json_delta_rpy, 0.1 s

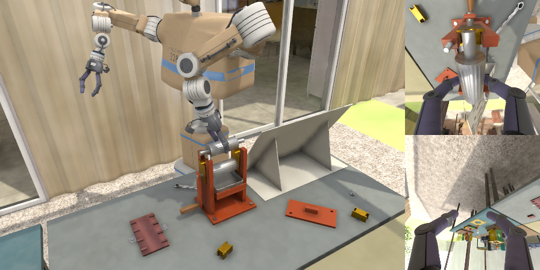R 401 -333 337, 53 7 -85, -24 97 -7, 54, tips 0 -35 146, 0 35 146. L 270 358 264, -31 11 -94, -32 -95 0, 38, tips 0 27 145, 0 -28 147. Base. Camera 907 938 788, -60 -63 -49, -71 71 -5

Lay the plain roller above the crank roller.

{"left": {"position": {"x": -0.1, "y": -0.2, "z": -6.3}, "grip": 0.18}}
